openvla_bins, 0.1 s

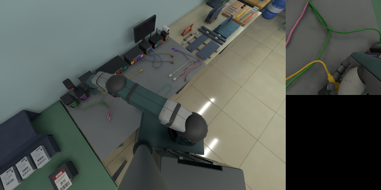R -379 -57 958, 11 -31 94, -56 77 32, 2, tips 18 34 107, 19 57 108, 6 45 62. Base. Head 9 69. Camera 903, 0 -36 -93

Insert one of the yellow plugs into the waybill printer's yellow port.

128 127 128 128 128 128 0 128 129 128 128 128 128 128 128 128 128 128 128 128 128
